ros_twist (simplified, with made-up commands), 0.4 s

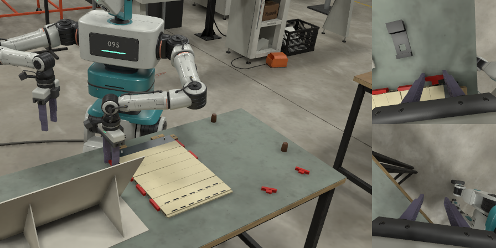R 358 -192 99, 0 0 -100, -100 2 0, 64. L 431 87 12, 0 0 -100, -70 -71 0, 56. Base. Camera 1725 545 1006, -85 -12 -50, -19 98 8

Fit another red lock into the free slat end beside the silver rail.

right_twist: {linear: {x: 0.000, y: 0.000, z: 0.000}, angular: {x: 0.00, y: 0.00, z: 0.00}}
right_gripper: {position: 0.064}
left_twist: {linear: {x: -0.005, y: 0.007, z: 0.002}, angular: {x: 0.00, y: 0.00, z: 0.00}}
left_gripper: {position: 0.050}
cmd_vel: {linear: {x: 0.000, y: 0.000}, angular: {z: 0.000}}
